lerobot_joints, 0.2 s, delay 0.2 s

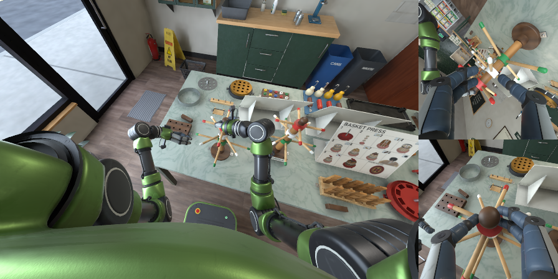R joints -20 5 131 42 -89 86, 527 19 349, 70 28 -66, 38 -93 1, 27, tips 0 -22 144, 12 23 146, -12 22 146. L joints 29 -5 120 45 -95 -130, 443 197 259, 11 -93 -35, 71 32 -63, 34, tips 0 26 145, 12 -25 147, -12 -25 147. Torso joints 729. Base. Camera 98 14 898, 49 10 -86, 20 -98 0
{"right_j1.pos": -19.6, "right_j2.pos": 4.7, "right_j3.pos": 130.8, "right_j4.pos": 41.6, "right_j5.pos": -89.1, "right_j6.pos": 86.3, "right_grip.pos": 22, "right_thumb_x.pos": 0.0, "right_thumb_y.pos": -22.1, "right_thumb_z.pos": 144.1, "right_index_x.pos": 11.5, "right_index_y.pos": 23.0, "right_index_z.pos": 146.3, "right_middle_x.pos": -11.5, "right_middle_y.pos": 21.7, "right_middle_z.pos": 145.7, "left_j1.pos": 29.4, "left_j2.pos": -5.3, "left_j3.pos": 120.0, "left_j4.pos": 45.1, "left_j5.pos": -94.7, "left_j6.pos": -130.0, "left_grip.pos": 27, "left_thumb_x.pos": 0.0, "left_thumb_y.pos": 25.8, "left_thumb_z.pos": 145.3, "left_index_x.pos": 11.5, "left_index_y.pos": -25.2, "left_index_z.pos": 146.8, "left_middle_x.pos": -11.5, "left_middle_y.pos": -25.0, "left_middle_z.pos": 146.6, "t1.pos": 729.1, "forward.pos": 0.0, "left.pos": 0.0, "turn_left.pos": 0.0}

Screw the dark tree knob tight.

{"right_j1.pos": -43.6, "right_j2.pos": 8.5, "right_j3.pos": 125.4, "right_j4.pos": -18.5, "right_j5.pos": -76.7, "right_j6.pos": 134.4, "right_grip.pos": 10, "right_thumb_x.pos": 0.0, "right_thumb_y.pos": -3.2, "right_thumb_z.pos": 137.1, "right_index_x.pos": 11.5, "right_index_y.pos": 4.9, "right_index_z.pos": 140.3, "right_middle_x.pos": -11.5, "right_middle_y.pos": 6.7, "right_middle_z.pos": 140.7, "left_j1.pos": 29.3, "left_j2.pos": -5.1, "left_j3.pos": 119.7, "left_j4.pos": 45.0, "left_j5.pos": -94.7, "left_j6.pos": -129.9, "left_grip.pos": 27, "left_thumb_x.pos": 0.0, "left_thumb_y.pos": 25.5, "left_thumb_z.pos": 145.2, "left_index_x.pos": 11.5, "left_index_y.pos": -25.3, "left_index_z.pos": 146.7, "left_middle_x.pos": -11.5, "left_middle_y.pos": -25.5, "left_middle_z.pos": 146.6, "t1.pos": 729.0, "forward.pos": -0.1, "left.pos": -0.1, "turn_left.pos": 0.0}
